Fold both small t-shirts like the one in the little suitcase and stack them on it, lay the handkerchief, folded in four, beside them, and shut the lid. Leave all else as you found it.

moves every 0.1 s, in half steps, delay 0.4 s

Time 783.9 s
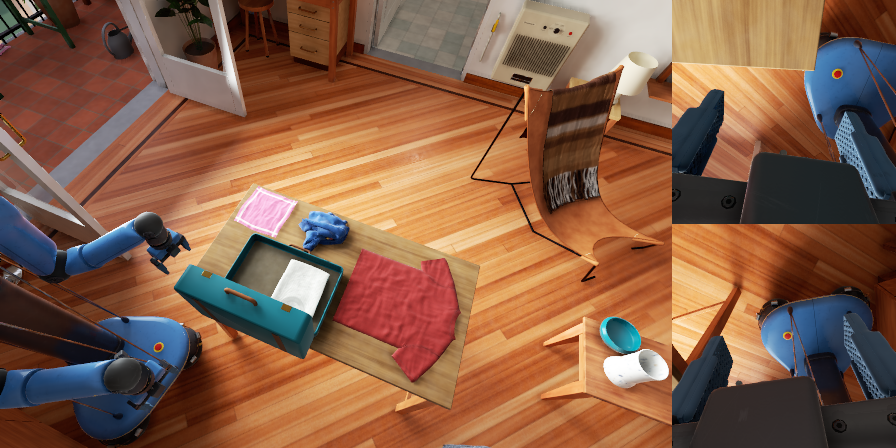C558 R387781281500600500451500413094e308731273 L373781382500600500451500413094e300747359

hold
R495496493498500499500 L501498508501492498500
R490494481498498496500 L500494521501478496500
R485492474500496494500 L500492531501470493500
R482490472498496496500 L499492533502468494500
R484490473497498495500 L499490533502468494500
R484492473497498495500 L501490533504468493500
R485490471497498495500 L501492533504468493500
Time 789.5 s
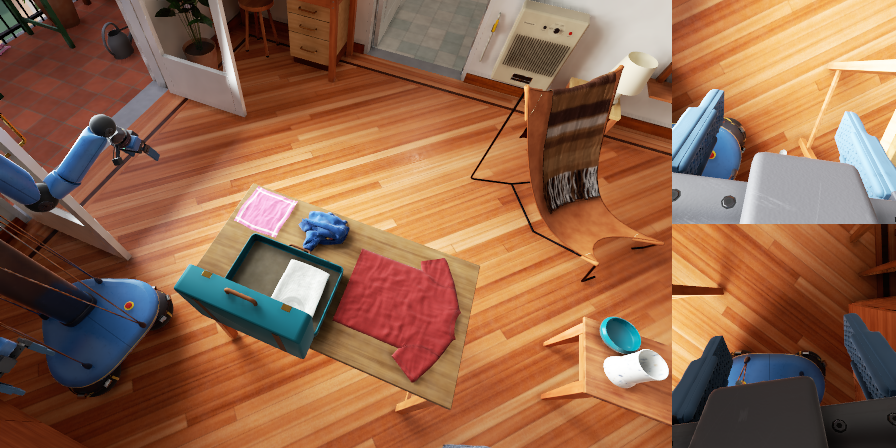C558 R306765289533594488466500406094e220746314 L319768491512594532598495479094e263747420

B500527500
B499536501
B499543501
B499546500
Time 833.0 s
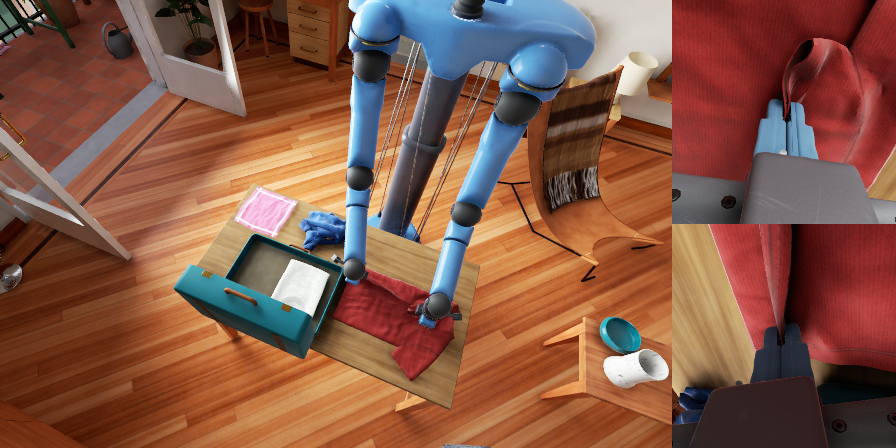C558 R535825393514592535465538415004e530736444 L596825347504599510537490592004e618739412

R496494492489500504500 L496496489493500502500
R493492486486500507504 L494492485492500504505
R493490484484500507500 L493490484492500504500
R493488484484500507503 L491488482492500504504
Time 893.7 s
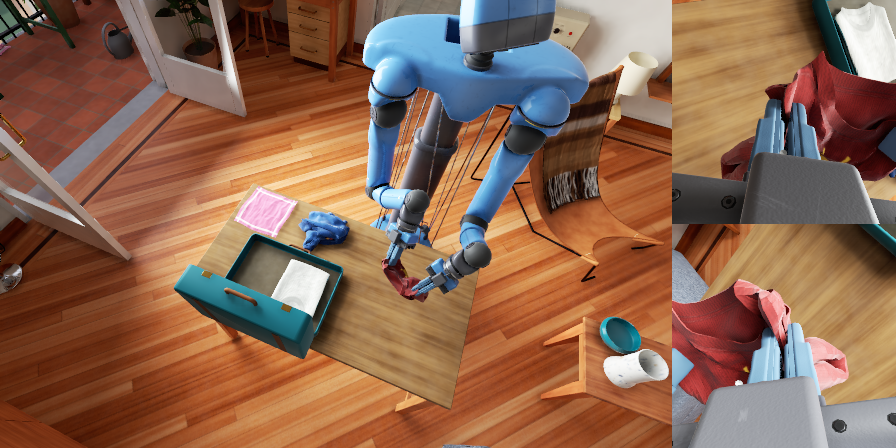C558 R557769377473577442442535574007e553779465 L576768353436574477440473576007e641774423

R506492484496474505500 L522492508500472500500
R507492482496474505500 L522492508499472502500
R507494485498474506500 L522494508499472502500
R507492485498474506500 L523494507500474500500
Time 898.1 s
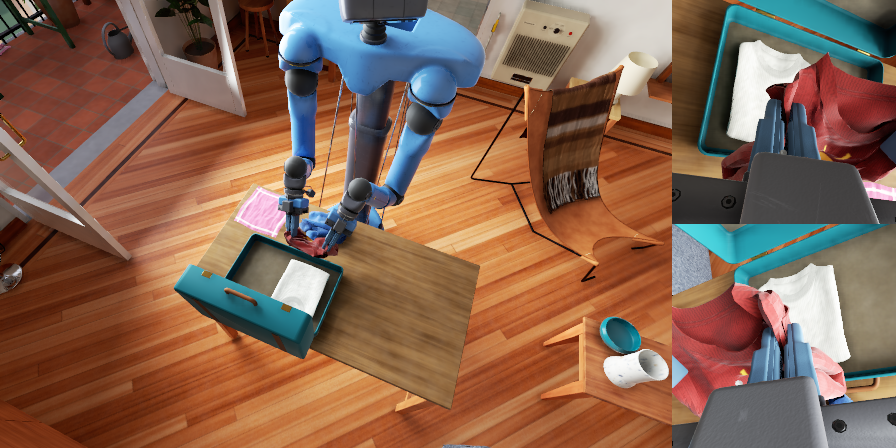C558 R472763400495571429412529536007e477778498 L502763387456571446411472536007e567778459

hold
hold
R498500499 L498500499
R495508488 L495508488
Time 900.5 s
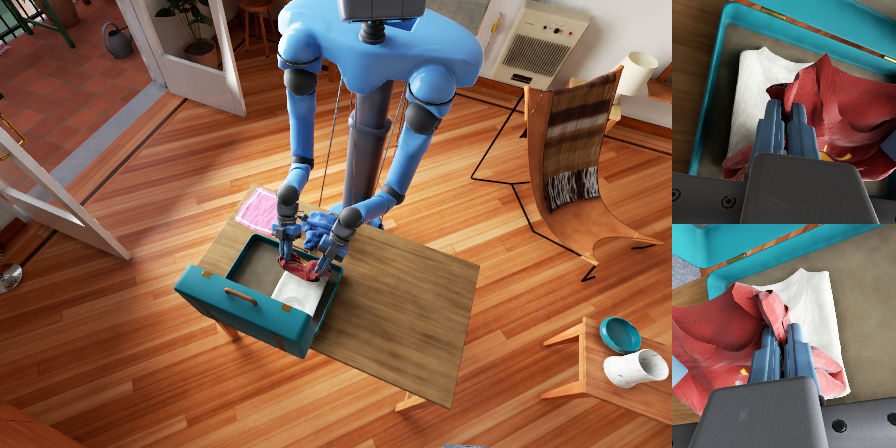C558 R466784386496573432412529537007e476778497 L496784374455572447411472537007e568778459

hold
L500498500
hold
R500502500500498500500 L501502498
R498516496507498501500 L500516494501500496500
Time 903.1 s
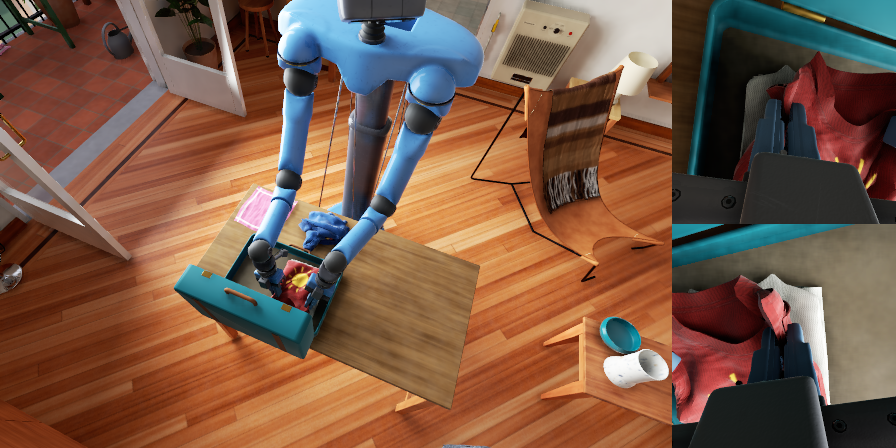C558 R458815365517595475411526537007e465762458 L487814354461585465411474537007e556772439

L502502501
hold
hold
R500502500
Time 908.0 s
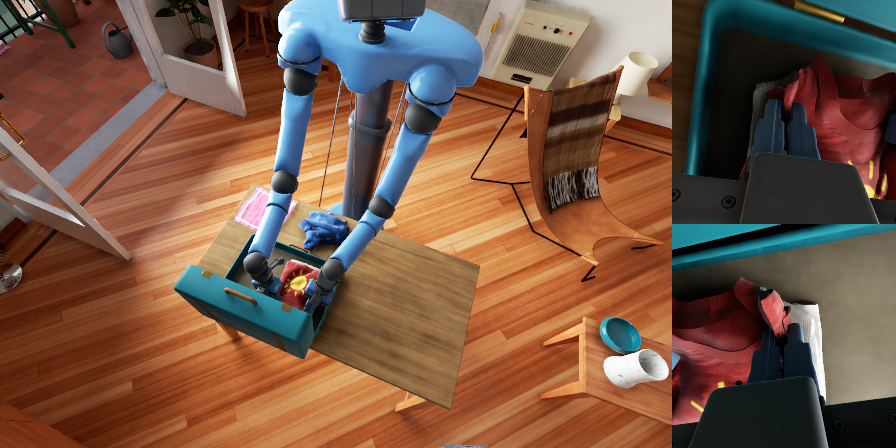C558 R457821363521596484411526536007e463755450 L487820352462587468411474537007e554770436

L502500501
hold
hold
hold
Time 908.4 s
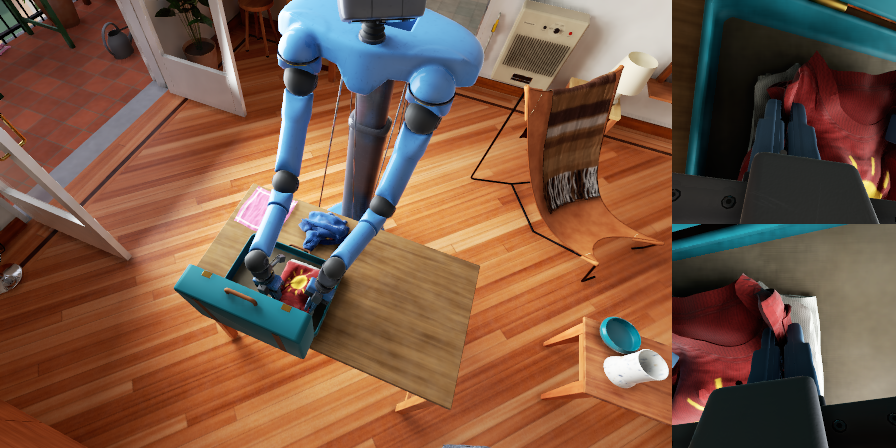C558 R458821366521596483411526537007e463757453 L488820354462587468411474537007e555771438

hold
R499500502502500501503 L502498501500500500503
R497500503502500501513 L503498500500500497513
R497500503502500501500 L504498498
R495498503 L504498498500500497500
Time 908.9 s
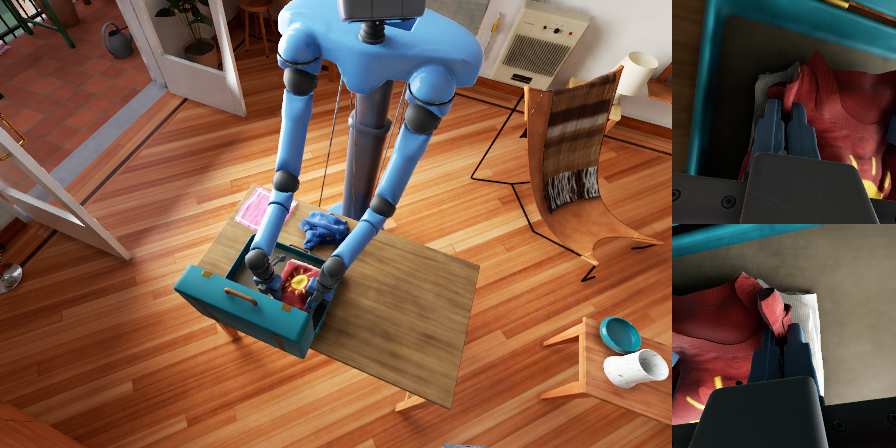C558 R458821366521596483411526537007e464758453 L488820354462587468411474537007e555771439

R489496504500500503500 L508496496498500496500
R484496507502500504500 L511496496497500495500
R482496509502500504500 L514496496497500495500
R482496506 L514496496497500495500
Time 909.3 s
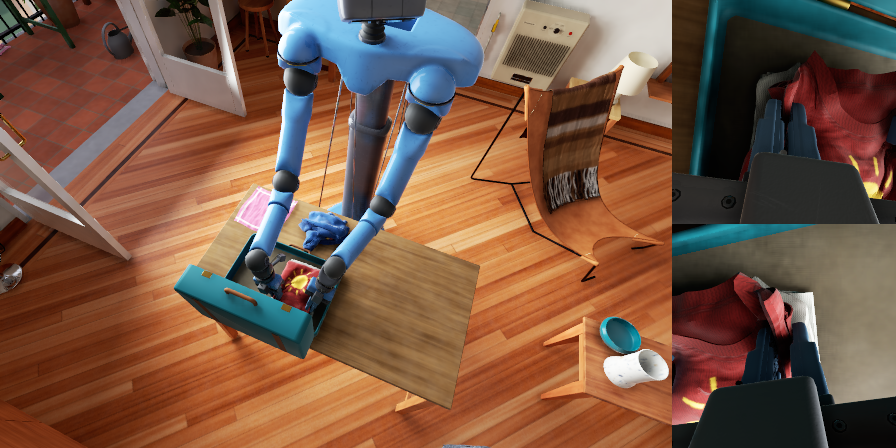C558 R457821366520597484410525537020e464758453 L488819354463587468410475537012e555771438

R484498507500500503500 L512496495500500494500
R482492509502500504500 L511494496500500494500
R485476508496500507500 L510478498495500496503
R489460507492502512504 L508460499494500498504
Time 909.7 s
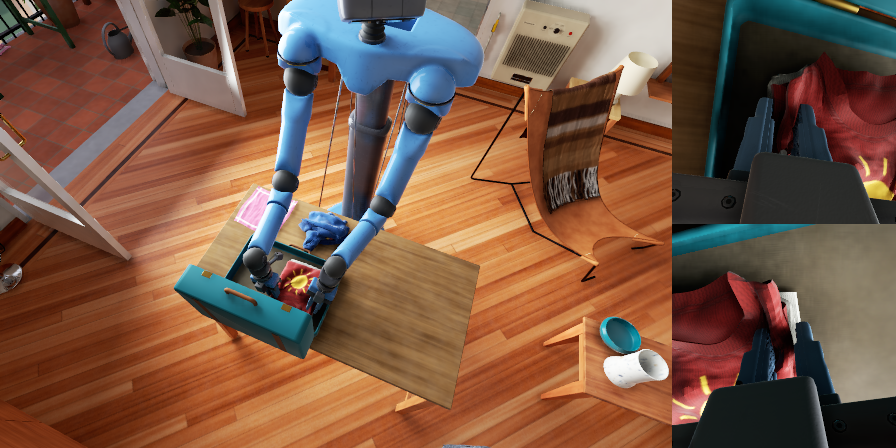C558 R454820368518597485410522537020e463758454 L491819353466588466409479537020e556771439

R492452509491504514500 L509452502494498498500
R494448510491502514509 L509452505494498498509
R499448523487502512500 L513450519495500496500
R509444536484502513514 L517444533495500496506
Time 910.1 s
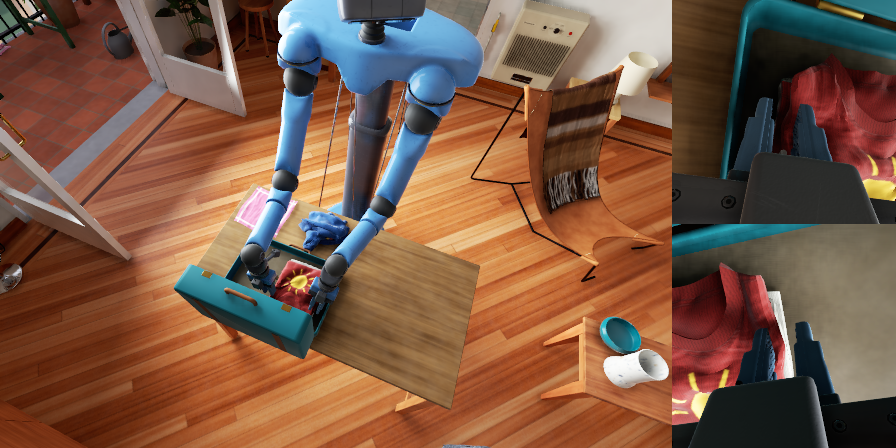C558 R450816369514598483409519537020e462760456 L493815352469588464409483538020e556771439

R512444544484502513500 L522442539495500496500
R513442547483502511505 L522444542495500496505
R513442547483502511500 L522444539495500496500
R511446540484502510500 L519448537497500497500
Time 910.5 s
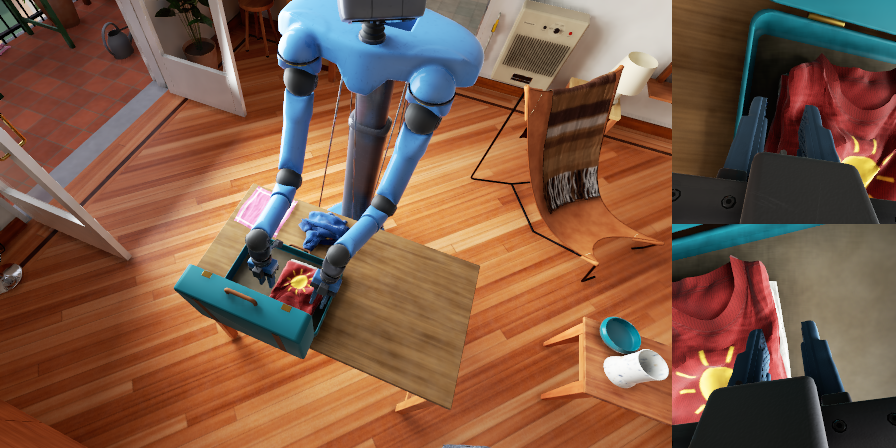C558 R449805373503597474408513538035e465765463 L496804355471587461408487538034e557772441

R508468522490502505500 L510470522498500499500
R502492507 L503492505
hold
hold
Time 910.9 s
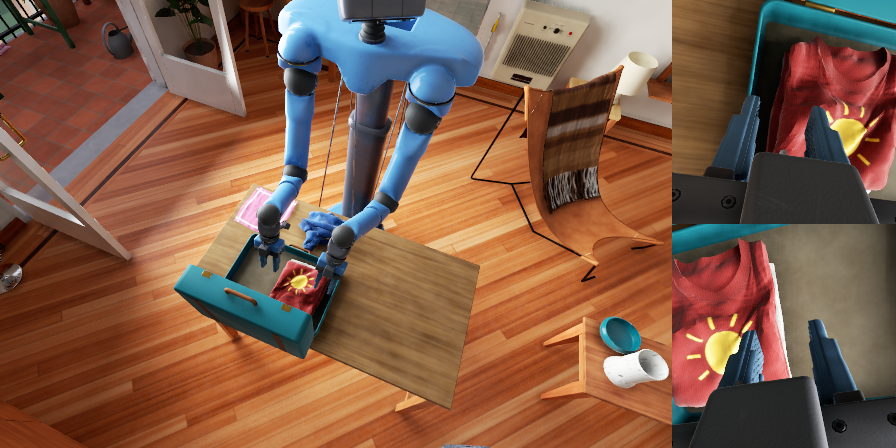C558 R452792384494592462408509538040e470772475 L501791364474586457408491538040e559775446

hold
hold
R499500520500488506500 L511500515497512495500
R497504537501474508500 L521500528495524490500
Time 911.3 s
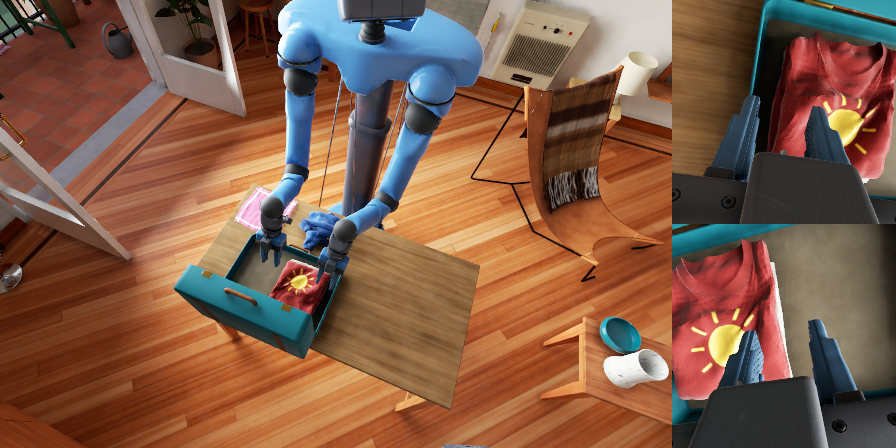C558 R453789385492591459408509538040e471773479 L502789365474586457408491538040e560775447

R498504546502470507500 L523502535496528489500
R498504546502472507500 L523502535496528489500
R498504543501472508500 L523502532496528489500
R496506541502470510500 L523502532496528489500
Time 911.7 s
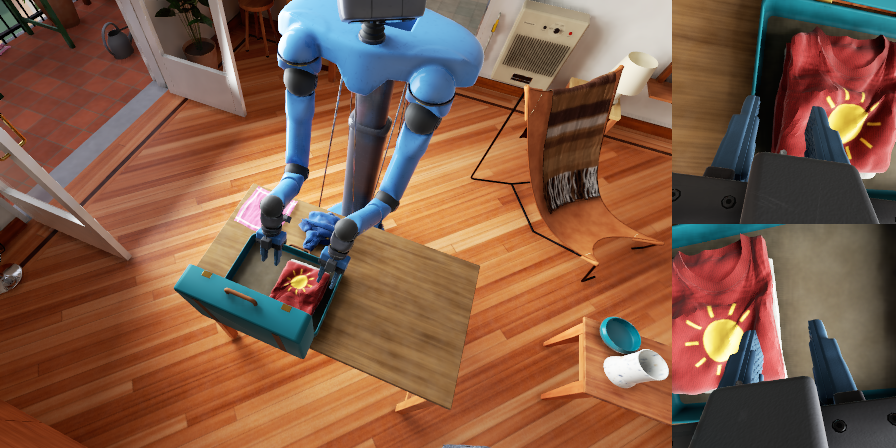C558 R453789388492591459405506532040e471774480 L503789367473586457410494544040e561775448

R498506543504470508500 L523502532495526488500
R497504544502472507500 L523502532493526489500
R497504544502472507500 L524502533496528489500
R497506544502472510500 L524502533496528489500
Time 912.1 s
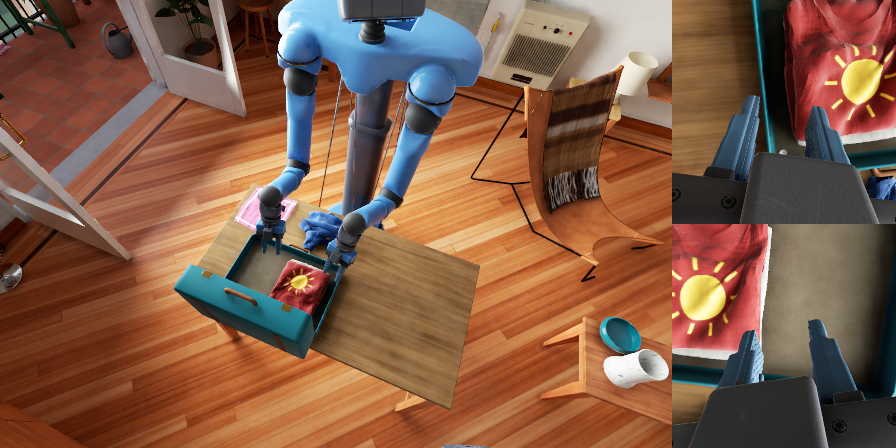C558 R452790398496591459400500510040e471776488 L508789375472587461422503562040e565777454

R498506543502472510500 L523502532496528489500
R498504543502472507500 L523502532496528489500
R498506543502472507500 L521504534496528489500
R501508543504472508503 L519504537496526489500
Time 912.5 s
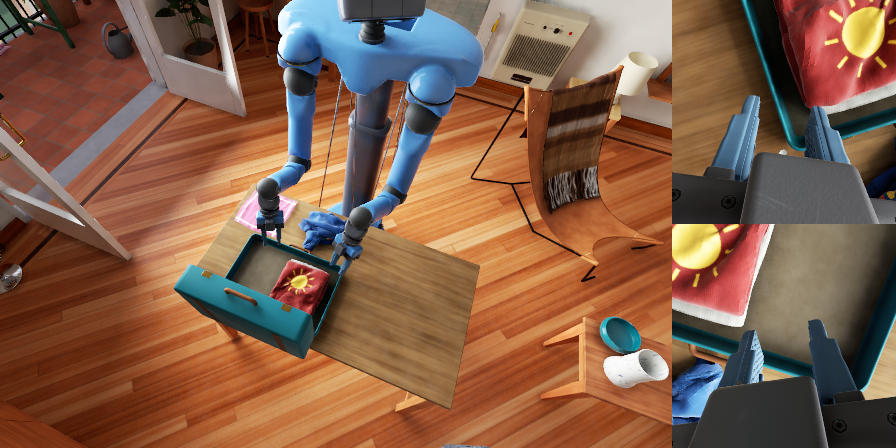C558 R451792408500592460401494487040e472778496 L514790382471588463438512577040e570778460

R508510541503472505500 L513504540496526489500
R512514542503472503506 L508504543498528490500
R515516541503472503500 L504504545499528492500
R518518541503472503500 L503506547499526492500
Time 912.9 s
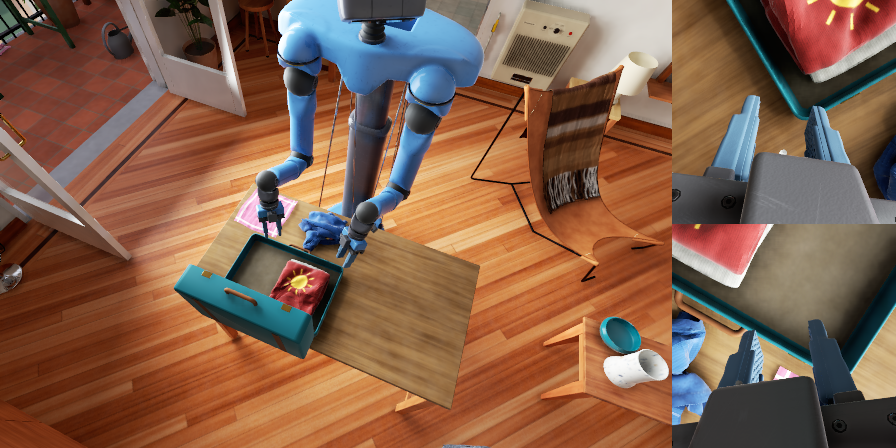C558 R451793417503592462407488466040e474779504 L519791390471590466457519588040e574779465

R520518541503472503500 L503508547499526492500
R519516540505472504505 L503506547499528492500
R518516541506472502500 L501506548499528492500
R518518541504472501503 L500506547499526492500
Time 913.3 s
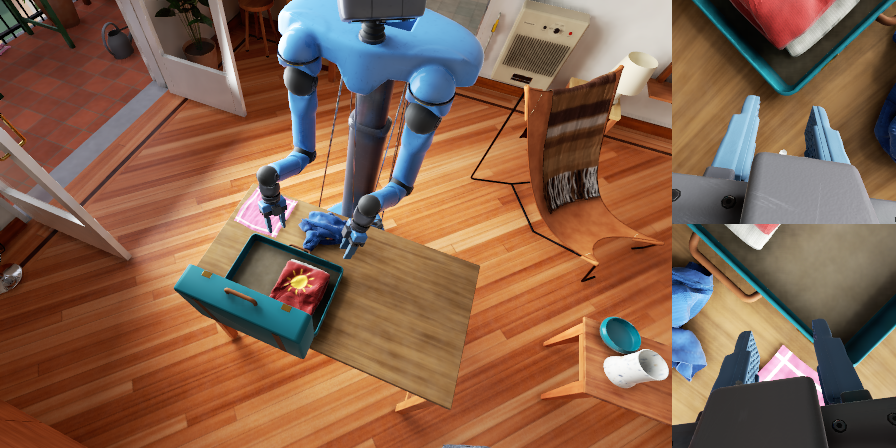C558 R454796427508593465417487446046e477779511 L520791399471591471478523595040e578779471

R518518541503472503500 L503506547499526492500
R518516541503472503503 L503506547499526492500
R518516541504472501500 L503506547499528492500
R518518541504472501503 L503506547499528492500
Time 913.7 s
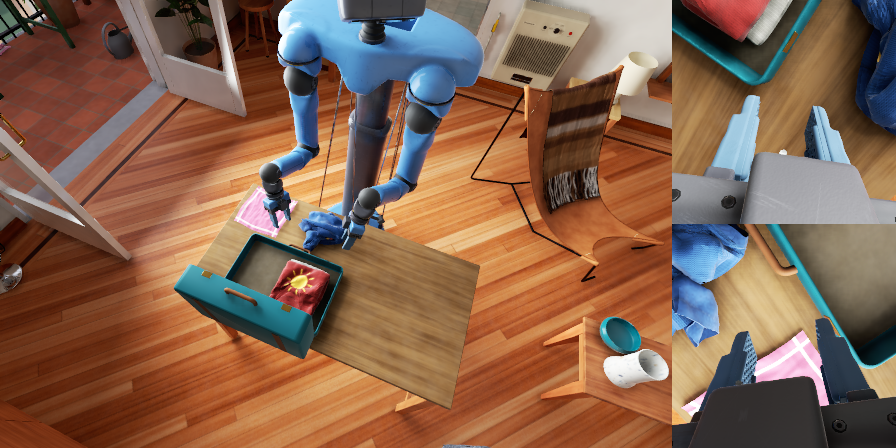C558 R458800436514595470431487429054e480779518 L521793410471593476500525597040e582779476

R518518541503472503500 L503506547501526493500
R517516538503474503500 L502506544501524493500
R510508522 L501504527500516494500
R502502507500496500500 L501500508
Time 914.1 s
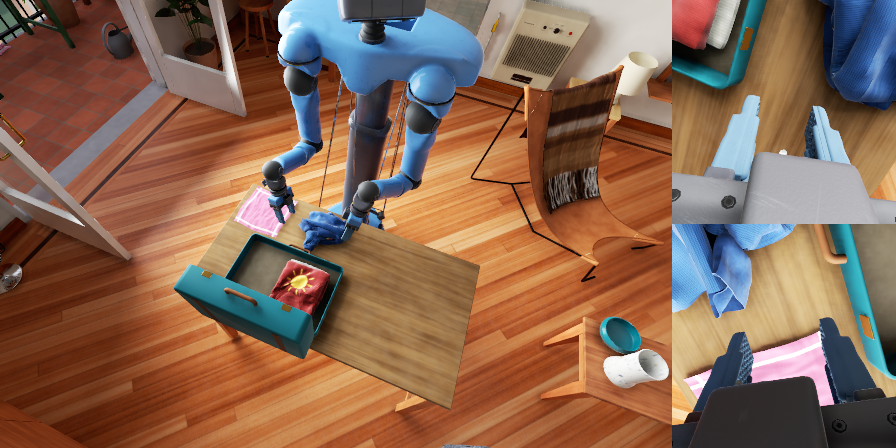C558 R462804445518595476449488415060e484778525 L521794421473594481522525594040e587778480

hold
hold
hold
hold
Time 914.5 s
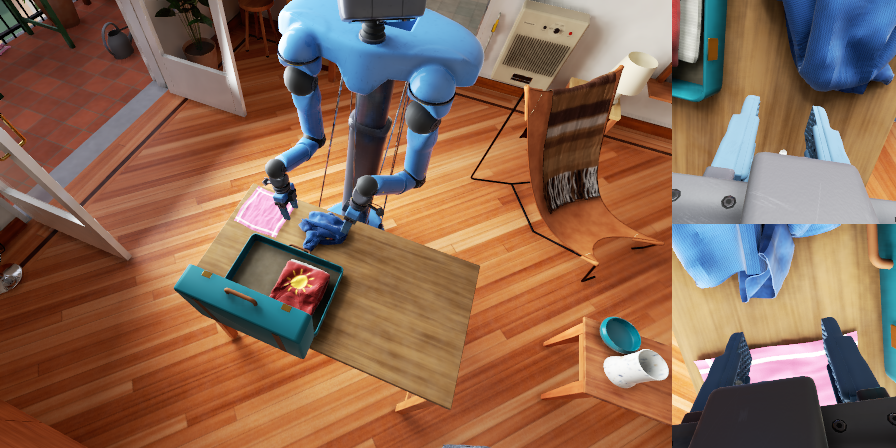C558 R465807451520596480462489408060e487777531 L522795428475596484537524590040e591777481

R505508507502504494504
R510516513503506487508
R511518515500506484500
R511518515500508484512
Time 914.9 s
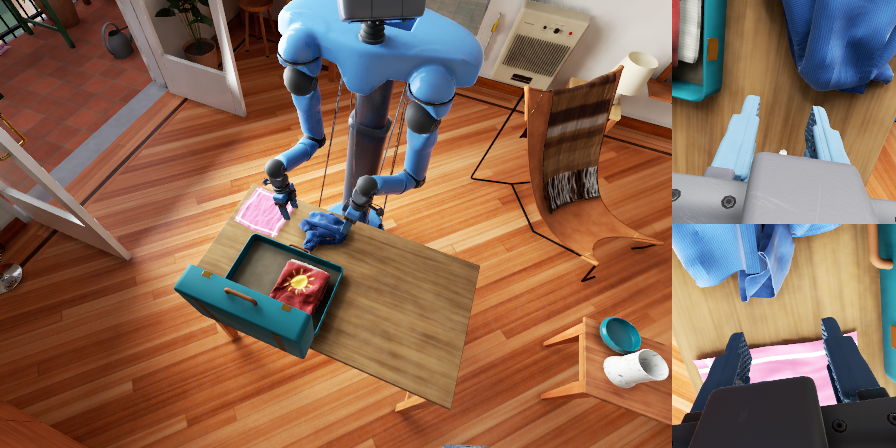C558 R465807451520596480462489408060e487776531 L522795428475596485537524590040e591777481

R511518515503508484500
R511516515500508484504
R511516515500508484500
R511518515502506486504
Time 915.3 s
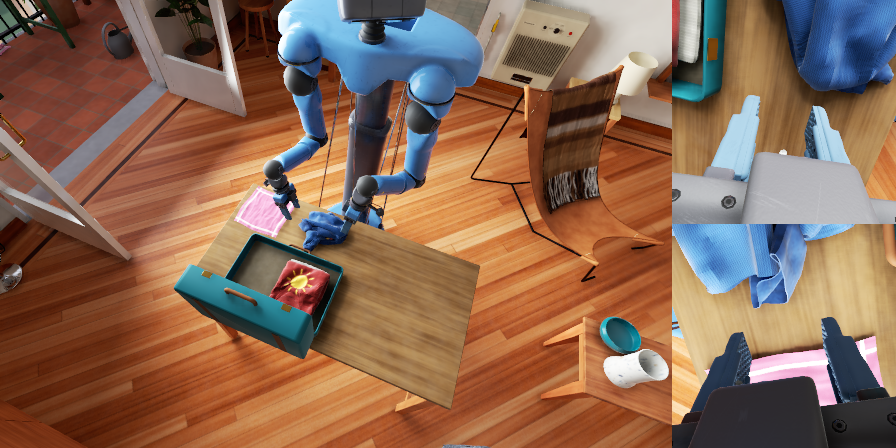C558 R467810454528594480457494410066e489776532 L522795428475596485537524590040e591777481

R510518516503506484500
R510514513502508486500
R506508508499504492500
hold
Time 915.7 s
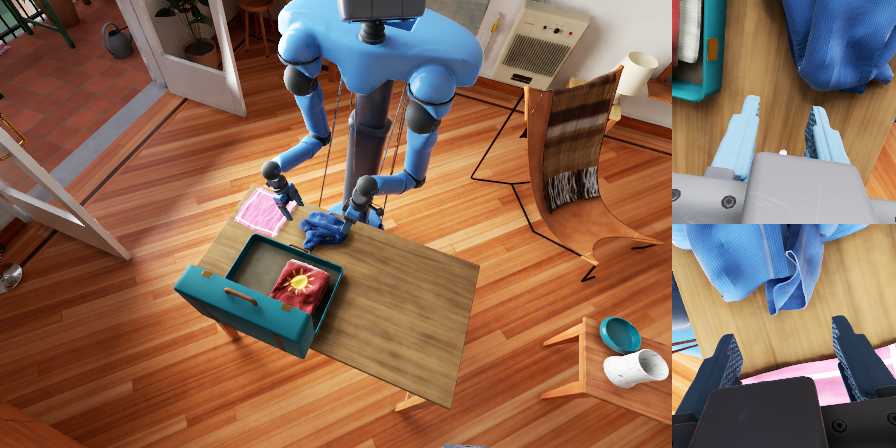C558 R470814457538590479452500412080e493775533 L522795428475596485537524590040e591777481

hold
R500500500
R500500497502500501491 L501500496502498501503
R502502488504494508500 L505494475502494507500
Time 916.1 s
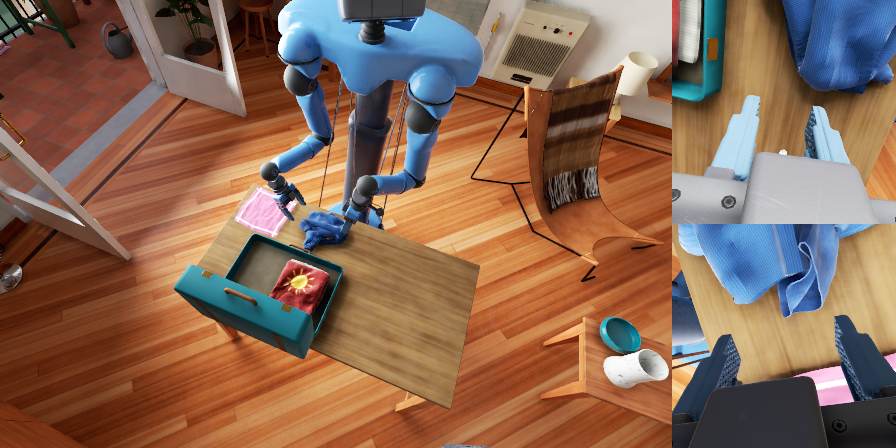C558 R471817460545587478449505414080e496774533 L522795428475596484537524590040e591777481

R505506478506486518482 L512488452501488514504
R506506471506484524500 L515486442503486515500
R506506471505486522500 L513486441503484515506
R508512481503490515500 L513488441503484515500
R511520491502494510500 L515488442504486517500
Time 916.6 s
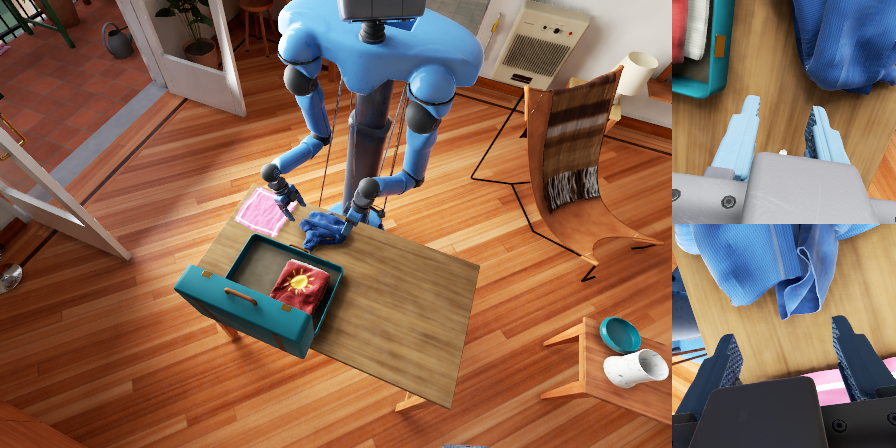C558 R472817458542589481452504413069e494775534 L523795424472595485533525591040e590777482

R511522496502496510500 L515486442501486517500
R511522496502498510500 L516484440501484517504
R511524496502498507500 L519486443503484515500
R511522496502498507490 L522486446503486515500
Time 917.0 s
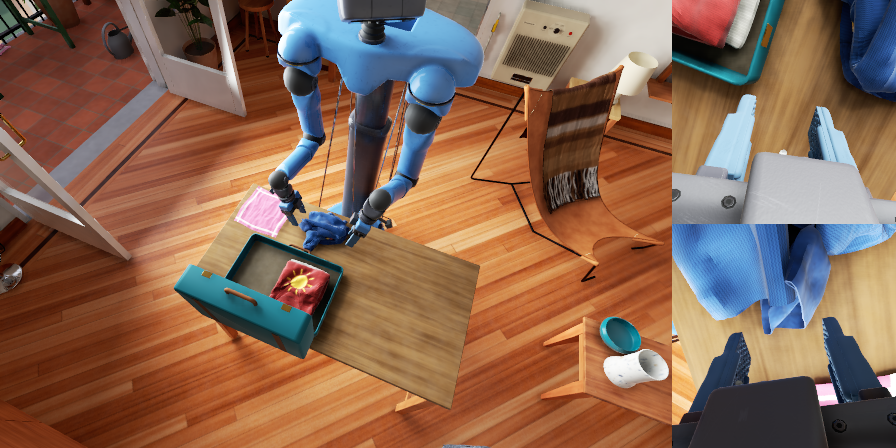C558 R473820453530595488460501408062e487776533 L526792411462591483519525595046e584778481

R505514497 L530486449502490513500
R501508498502500501490 L537488453499494510504
R500502500500500500500 L540486455498496509500
R502500501500500500490 L543486458498496509500
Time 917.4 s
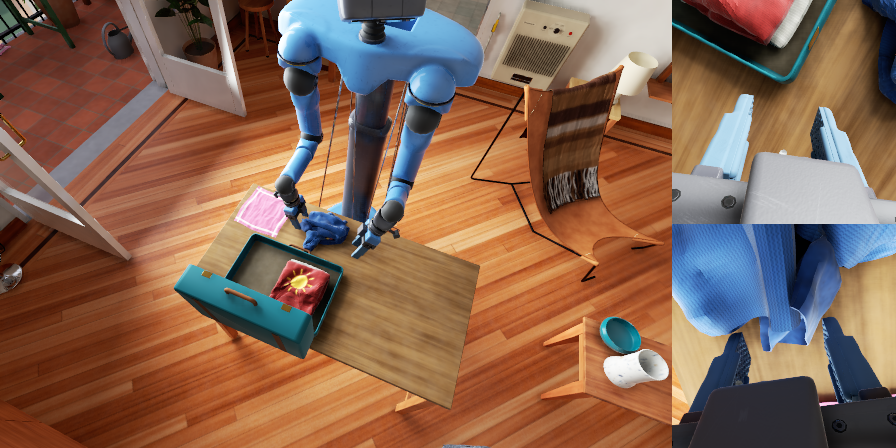C558 R476825452524597490462500408062e484776534 L530789398453586481504524597050e579779476

R500500500500500500481 L545486459498496509500
R500500500500500500475 L545488459498498509504
L545486456498498509500
R500498500500500500490 L545486456498496509500
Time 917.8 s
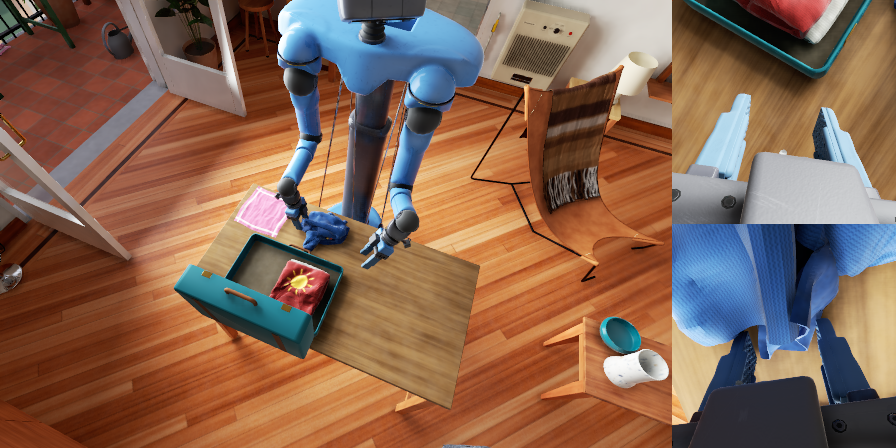C558 R476827452522597491462500408048e483776534 L538785387446582478498524597054e576779469

L546488458499496507500
L542488462498498506500
L525492477499498504500
L508496494499498502503
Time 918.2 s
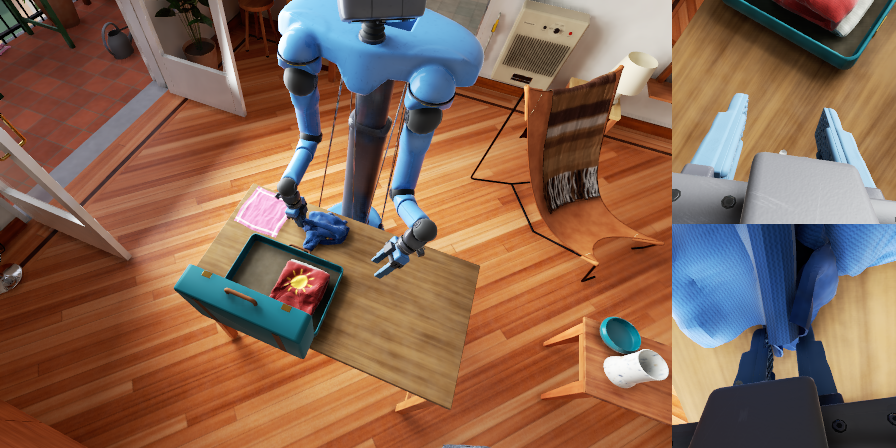C558 R476827452522597491462500408016e483776534 L548783378441577476494525597058e577779461

R499500502
R499500502500500500494
R500500500500500500494
R500500500500500500494
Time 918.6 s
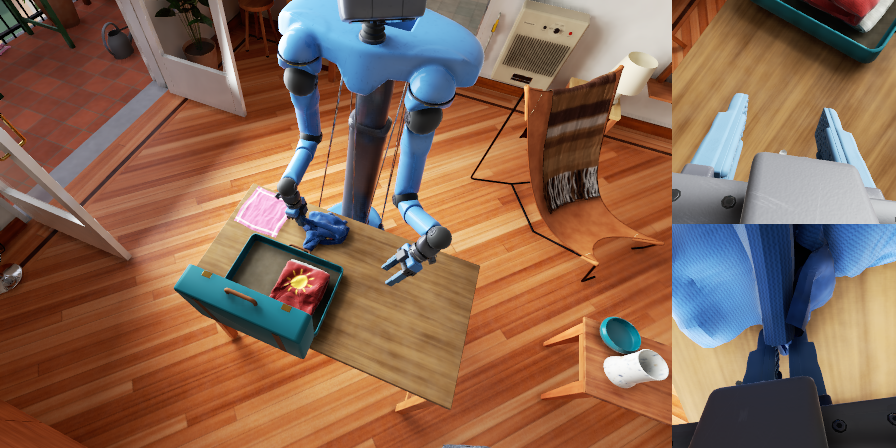C558 R476827451522597491462500408013e483776534 L555781371438574475491526596058e579778454

hold
hold
L500500500
hold
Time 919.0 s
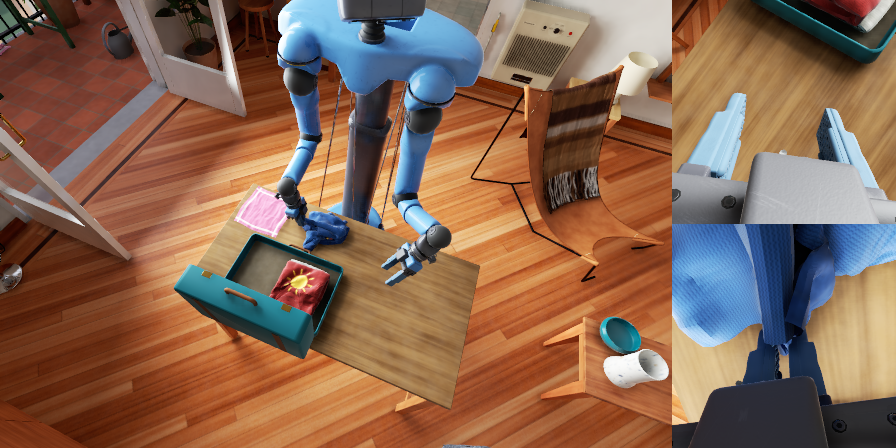C558 R476827452522597491462500408012e483776534 L555780371438574474491526596061e579778454

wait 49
R500496500 L500496500
R500488500e499488502 L500488500e500488497
R500476500e499474502 L500476500e500474500
R500464500500500500495e499462502 L500464500e500462500
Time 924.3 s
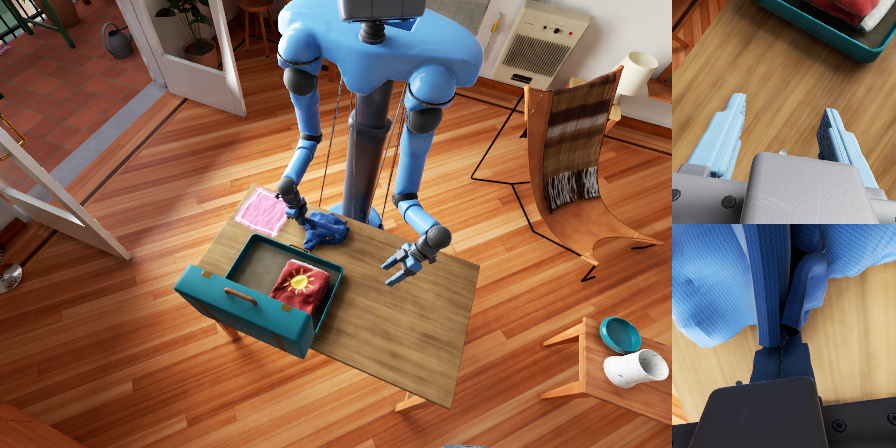C558 R476827452522597491462500408005e483776534 L555781371438574474491526596061e579778454

R502456501e500458500 L499454502e500458497
R500446500e500458500 L500446500e502458491
R500450500e500460500 L500452500e501458493
R500460500e500460500 L500460500e501460498
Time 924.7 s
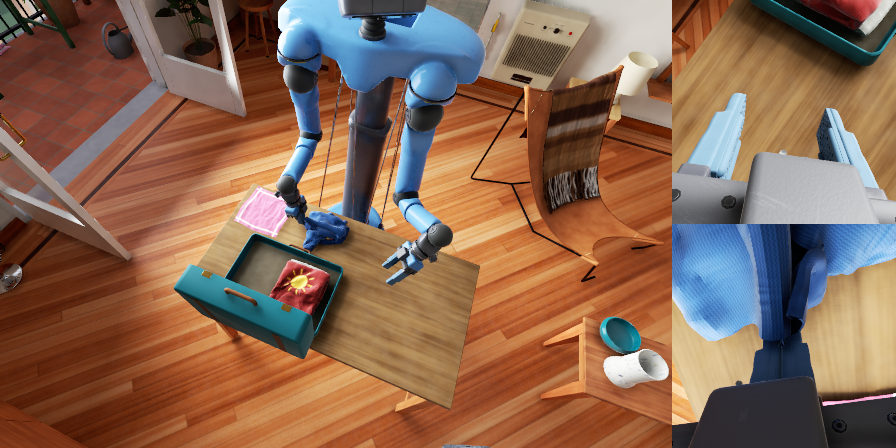C558 R476823452522597491462500408005e483773534 L555777371438574474491526596061e579775454

R500462500e500460500 L500462500e500460500
R500460500e500460500 L500460500e501460498
R500462500e500460500 L502462501e500460500
R500462500e500460503 L502462501e500460500
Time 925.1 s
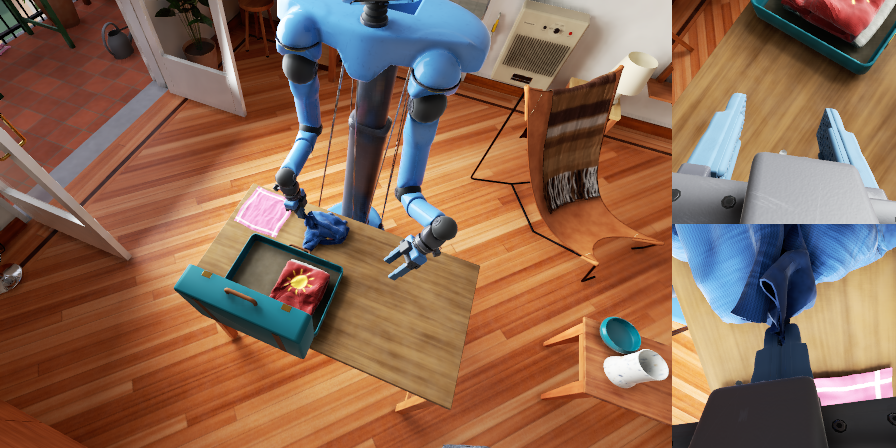C558 R476812452522597491462500408003e483764534 L555766371438574474491526596061e580766453

R500462500e500460503 L500460500e500460500
R500460500e500460503 L500458500e500460497
R500462500e500460503 L499462502e500460500
R500460500e500460500 L499462502e500460500
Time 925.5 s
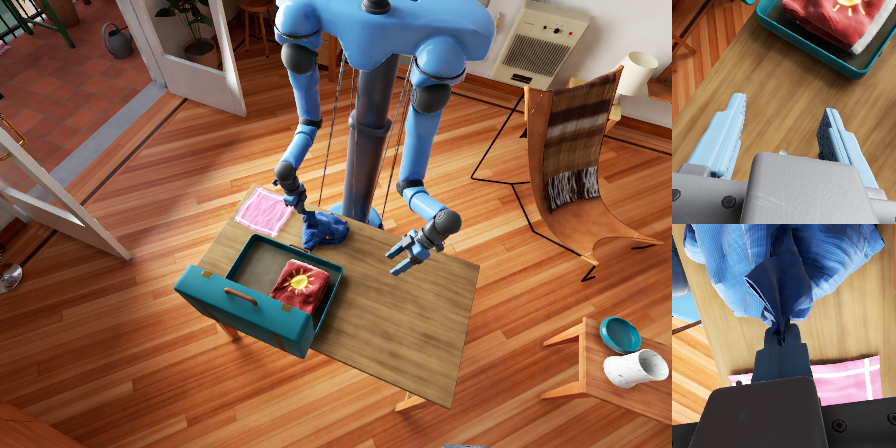C558 R476803452522597491462500408003e483755534 L555757371438574474491526596061e580757453

R500460500e500460500 L500460500e501460498
R500462500e500460503 L500462500e500460500
R500470500e500460503 L500470500e499460504
R500482500e500470503 L500484500e499472504
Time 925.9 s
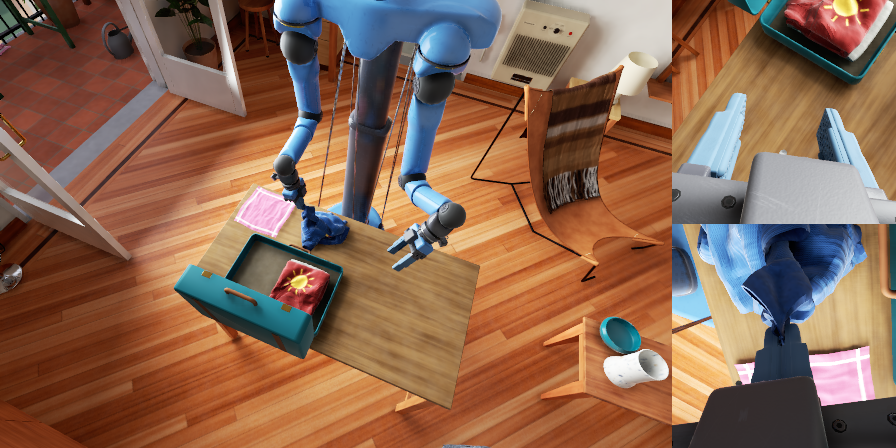C558 R476794452522597491462500408003e483746534 L555748371438574474491526596061e580748453

R500494500
hold
hold
hold
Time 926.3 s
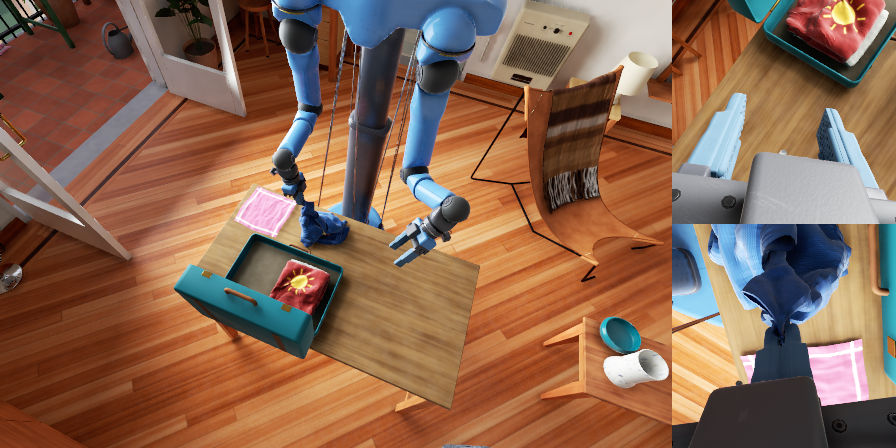C558 R476787451522597491462500408003e483737534 L555741371438574474491526596061e579739454

hold
hold
hold
hold
L500498500
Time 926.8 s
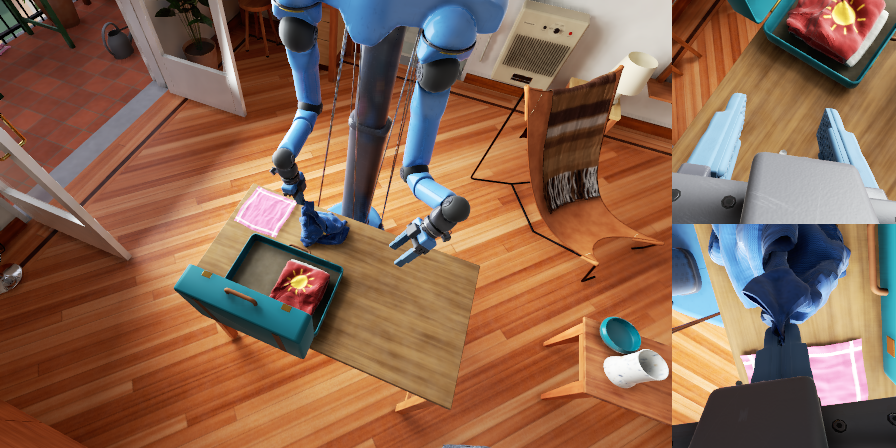C558 R476787452522597491462500408003e483736534 L555741371438574474491526596061e579738454

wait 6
R509478492491500492500
R518456481484502484500
R522450477483502480500
R522450477484502479500
R519450477483502480500
R521450476483502480500
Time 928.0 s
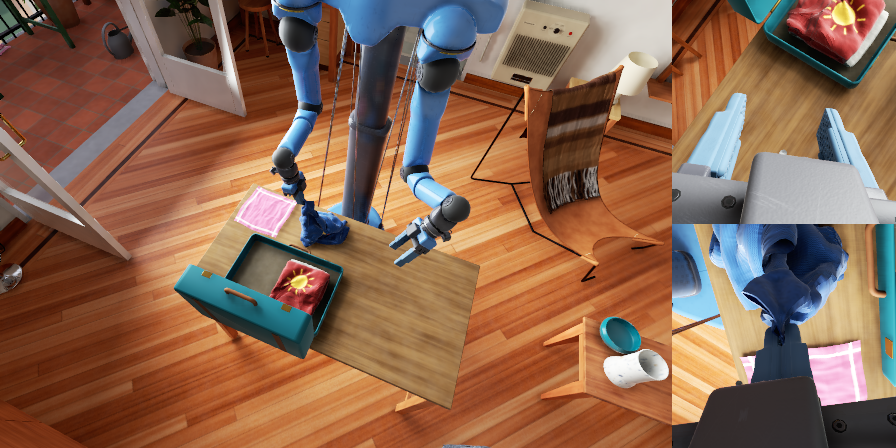C558 R477785451525596488462498408003e483736535 L555741371438574474491526596061e579738454

R521450476483502480500
R519448477483502480500
R521448478483502480500
R521448478483502480500
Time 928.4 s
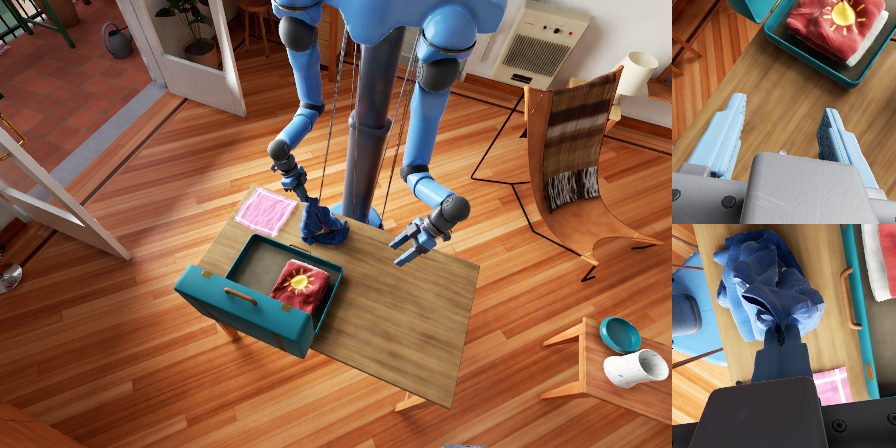C558 R482774446538589476459492409003e485736534 L555741371438574474491526596061e579738454

R519448477483502480500
R519446477483502480500
R518442476487502481500
R517440477489502483500
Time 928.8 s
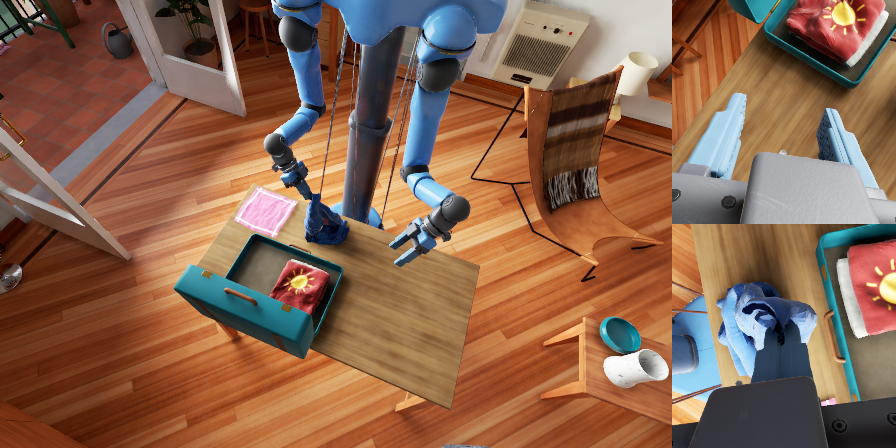C558 R486762440550578464456487411003e486736533 L555741371438574474491526596061e579738454

R517438477490502484500
R515438479490502484500
R515438479490500484500
R515436479490500484500
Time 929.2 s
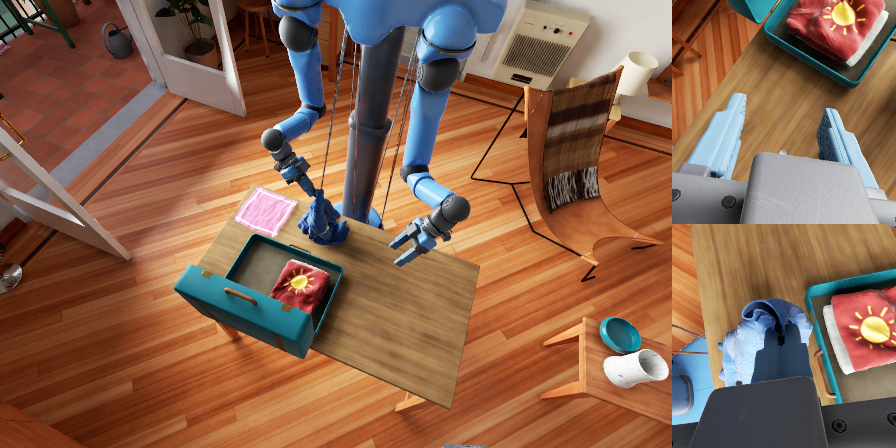C558 R491750435560566454453483413003e486736531 L555741371438574474491526596061e579738454

R517436477490502484500
R515436479490502484500
R515436479490502484500
R515436479490500484500
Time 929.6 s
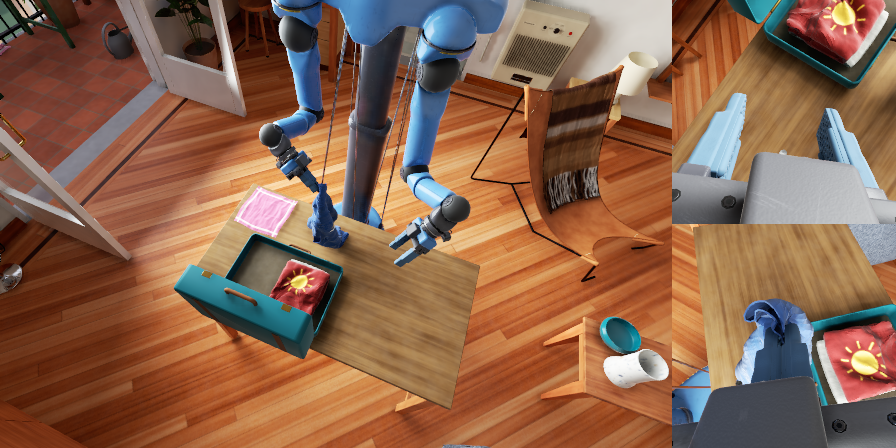C558 R494736430567554449450483415003e484738527 L555741371438574474491526596061e579738454

R515434479490500484500
R514434480490502484500
R513432482493500484500
R513430482496498483500
